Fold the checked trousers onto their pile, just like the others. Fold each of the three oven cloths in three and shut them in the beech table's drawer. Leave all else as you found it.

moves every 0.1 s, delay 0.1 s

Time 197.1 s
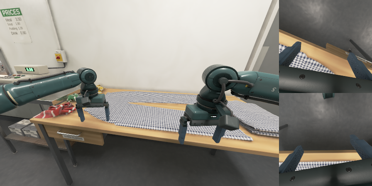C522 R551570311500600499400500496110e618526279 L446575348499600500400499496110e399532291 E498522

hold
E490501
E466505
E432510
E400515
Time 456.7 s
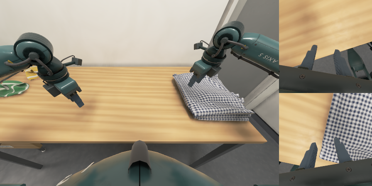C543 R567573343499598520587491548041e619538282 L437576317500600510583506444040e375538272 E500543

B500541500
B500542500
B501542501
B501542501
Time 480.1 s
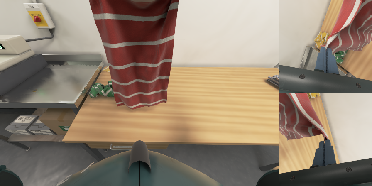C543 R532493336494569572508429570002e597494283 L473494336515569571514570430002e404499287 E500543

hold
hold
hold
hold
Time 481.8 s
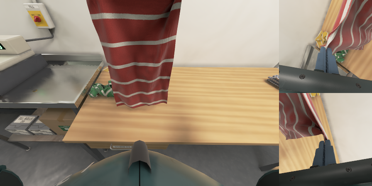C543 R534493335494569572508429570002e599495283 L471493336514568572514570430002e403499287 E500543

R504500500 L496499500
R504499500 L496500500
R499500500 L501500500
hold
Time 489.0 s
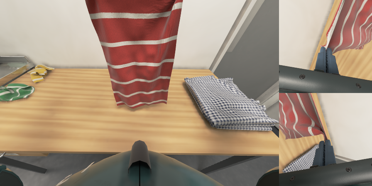C543 R534493336494569572508429570002e599495283 L470493336514568572514570430002e402499286 E500543

hold
hold
hold
hold
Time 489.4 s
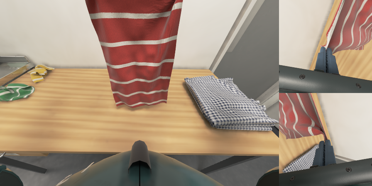C543 R534493336494569572508429570002e599495283 L470493336514568572514570430002e402499286 E500543

hold
hold
hold
hold
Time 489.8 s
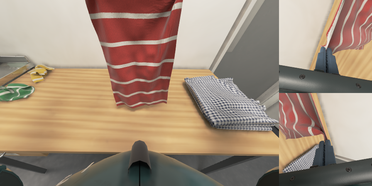C543 R534493336494569572508429570002e599495283 L470493336514568572514570430002e402500286 E500543

hold
hold
hold
hold
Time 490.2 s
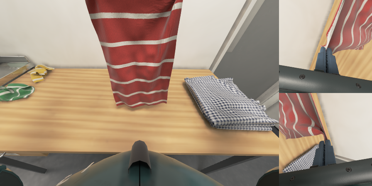C543 R534493336494569572508429570002e599495283 L470493336514568572514570430002e402500286 E500543

hold
hold
hold
hold
R500500509501500500500 L500500509501500500500
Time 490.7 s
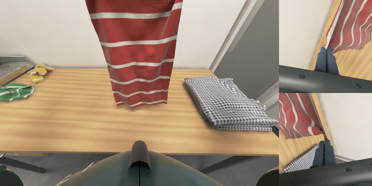C543 R534493336494569572508429570002e599495283 L470493336514568572514570430002e402499286 E500543

R500500518 L500500519
R500501529502501500500 L501500531502500500500
R500500535503501500500 L501500537503500500500
R500500538503500500500 L501500540503500500500
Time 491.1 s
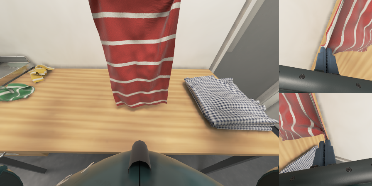C543 R534493342494568573508428569002e598496285 L470493344514567573514571431002e404500288 E500543

R500501538503500500500 L501500540503499500500
R500501538504501500500 L501500539504499500500
R500502538504501500500 L501500540
R500501538504500500500 L501499539503500499500
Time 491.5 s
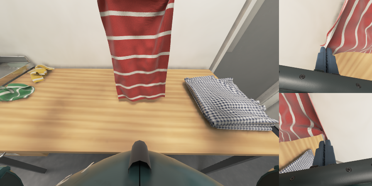C543 R534493359495565576508425566002e593498289 L470493361513564575514574434002e409502293 E500543

R501502539503500500500 L501500540504500500500
R501502540503500500500 L501500541504500500500
R500503543503500500500 L501500544
R500503546 L501502547502500500500
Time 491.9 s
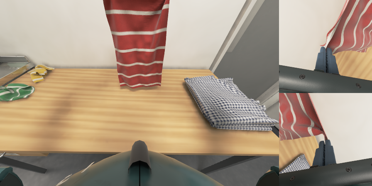C543 R535494376495562578508422562002e587500294 L471493378513561578515577437002e416503297 E500543

R500503549502500501500 L501503549503499500500
R500504547503501501500 L501504547503499499500
R500506541503501500500 L502505541503500499500
R500507530 L502507529
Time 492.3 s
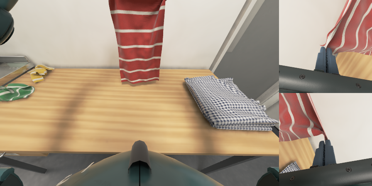C543 R535495396495560580509421560002e575502300 L471494398513559579515578439002e431504302 E500543

R500510516 L501509515
R500518498500500500500 L500518498500500500500
R500527484498500500500 L499529484498500500500
R500531476496499500500 L498533475495501500500
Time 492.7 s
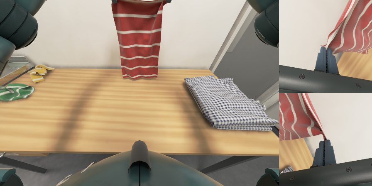C543 R535501403495559581509420559002e571505302 L471499406513558580515579440002e435506304 E500543

R499530472494499500500 L499531471494501500500
R500527469494499501500 L500527469494501500500
R500525468494499501500 L500525467493501500500
R500524466493500500500 L499524465493502500500
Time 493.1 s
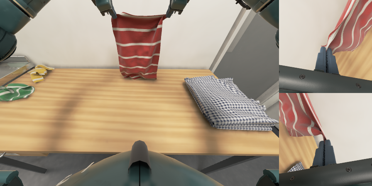C543 R535514392494564576508424565002e585509301 L471513394514563576515575435002e419513303 E500543

R499523465493500500500 L499523464493502500500
R499522465493499500500 L499523465493501501500
R500523466493499500500 L500523466493501501500
R500523467493499500500e516504492 L500523466493502500500
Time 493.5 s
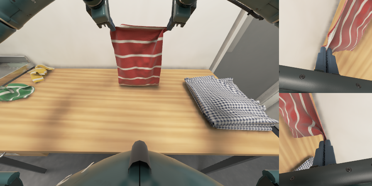C543 R534524377494571570508430571002e594512298 L471523379515570570513568428002e409517300 E500543

R500523467493500500500e514503492 L499523467493502500500
R500523466493500500500e514504492 L499523466493501500500
R500524466493499500500 L499523466493501500500
R500524467493499500500 L499523466493501500500
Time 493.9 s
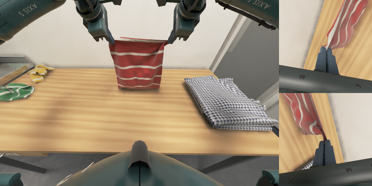C543 R534534362493578563507438578002e601514294 L471533365516576562512561422002e402520297 E500543

R499523467493499500500 L499524467493501501500
R500524467493500500500 L499524466493502501500
R500524467493500500500 L500524466493502500500
R500524467492499500500 L499523466493501500500e489505492
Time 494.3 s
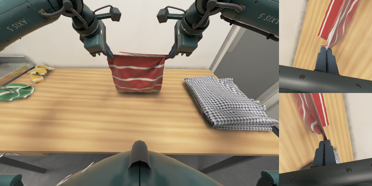C543 R534544348492583555506445583002e606518292 L470543351517582555510554416002e396524294 E500543

R500523467492499500500 L499523467493501500500e490504492
R500525466492499500500 L500524466492502500500
R500525467492499500500 L499525466491502500500
R499524468491499500500 L499524467491502500500
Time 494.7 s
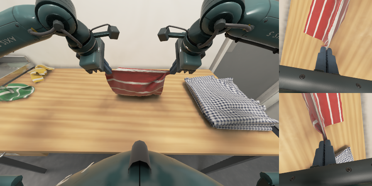C543 R534554334492588546505454589002e610521290 L470553336518587545508545411002e391527290 E500543

R499524467491499500500 L499524467491502501500
R500525467491499500500e506505496 L499524467491501501500
R500526467491499500500 L499524466491501500500
R500525468491500500500 L500524467491502500500
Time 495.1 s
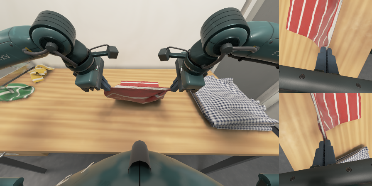C543 R534565319491593534504466594002e612524288 L470564322519592534506533406002e388530288 E500543

R500524468491500500500 L499524468492502500500
R500520474493499500500 L500520474493502500500
R500514482495499500500 L500514481495501500500
R500507491 L500507491497500500500
